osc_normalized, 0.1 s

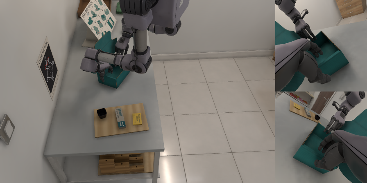R 319 -136 86, 1 17 -99, 5 98 17, 31, tips 15 24 124, 23 70 125, 5 69 125, -11 40 66, -27 38 59. L 329 72 86, 0 -14 -99, 8 99 -14, 68, tips 15 -5 124, 24 -88 126, 5 -88 126, -11 -40 66, -27 -38 59. Base. Camera -337 1004 1110, 30 -62 -72, -91 -42 -2

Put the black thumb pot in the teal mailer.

[-0.010, -0.007, 0.070, 0.018, -0.004, 0.011, 0.36, 0.000, 0.000, 0.000, 0.000, 0.000, 0.000, 0.000, 0.000, 0.000, 0.000, 0.000, 0.000, 0.000, 0.000, 0.000, -0.019, 0.010, 0.028, -0.061, 0.008, 0.023, -0.42, 0.000, 0.000, 0.000, 0.000, 0.000, 0.000, 0.000, 0.000, 0.000, 0.000, 0.000, 0.000, 0.000, 0.000, 0.000, 0.000, 0.000, 0.000]
